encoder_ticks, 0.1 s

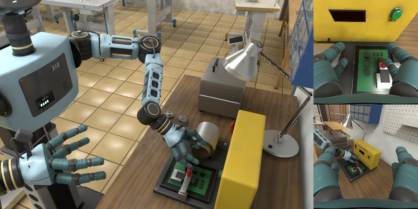R joints 7 22 30 137 -90 78 -122, 434 -212 395, 63 77 -7, 77 -62 13, 112, tips 19 -66 131, 19 66 131, -19 66 131, -19 -66 131. L joints 84 35 -108 104 -160 64 7, 606 106 131, 82 0 -58, 0 -100 1, 79, tips 19 48 131, 19 -48 131, -19 -47 131, -19 48 131. Torso joints 771. Camera 718 -492 796, -32 73 -60, 92 39 -1
2132,2302,2391,3607,1023,2933,662,112,19,-66,131,19,66,131,-19,66,131,-19,-66,131,3001,2443,821,3232,225,2781,2128,79,19,48,131,19,-48,131,-19,-47,131,-19,48,131,771

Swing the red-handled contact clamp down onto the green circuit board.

2130,2301,2392,3609,1024,2933,663,112,19,-66,131,19,66,131,-19,66,131,-19,-66,131,3052,2484,822,3269,274,2770,2085,80,19,48,131,19,-48,131,-19,-48,131,-19,47,132,772
